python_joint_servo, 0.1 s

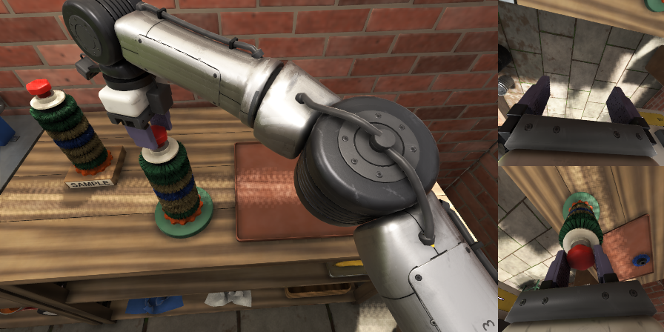R joints 108 -14 -91 43 106 -99 168, 572 144 283, 0 0 -100, 94 -34 0, 41. L joints 137 78 -100 120 118 -116 48, 329 400 346, 0 0 -100, 0 -100 0, 94. Torso joints 232. Camera 237 -5 577, 64 -4 -77, -6 -100 0
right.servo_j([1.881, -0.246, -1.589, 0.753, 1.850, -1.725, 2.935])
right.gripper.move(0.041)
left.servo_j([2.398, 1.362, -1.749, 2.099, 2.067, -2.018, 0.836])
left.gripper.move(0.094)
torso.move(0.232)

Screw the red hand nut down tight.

right.servo_j([1.881, -0.238, -1.588, 0.766, 1.850, -1.724, 2.940])
right.gripper.move(0.032)
left.servo_j([2.398, 1.362, -1.749, 2.100, 2.068, -2.017, 0.838])
